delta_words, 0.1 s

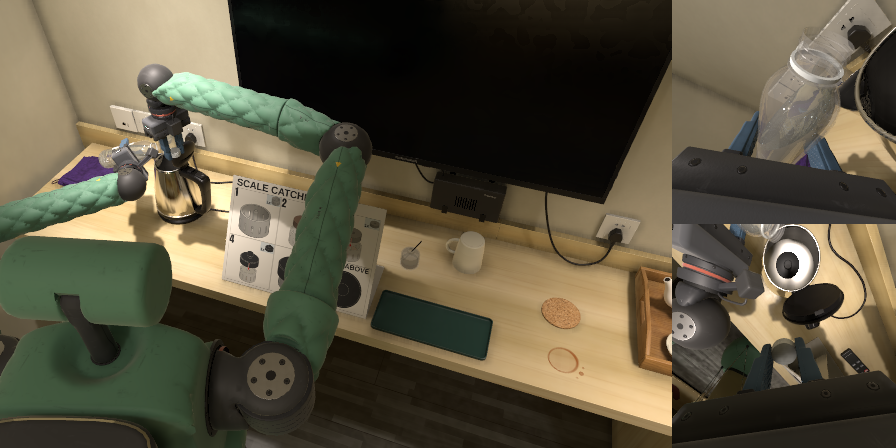R -431 906 1186, 0 100 0, 66 0 75, 29. L -607 1005 1320, -27 18 95, 36 93 -7, 54. Base. Camera 1205, 0 70 71, 100 0 0

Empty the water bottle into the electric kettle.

R right 0 close 29 L left 1 up 9 tipaway 1 tipleft 6 close 4 B500500500
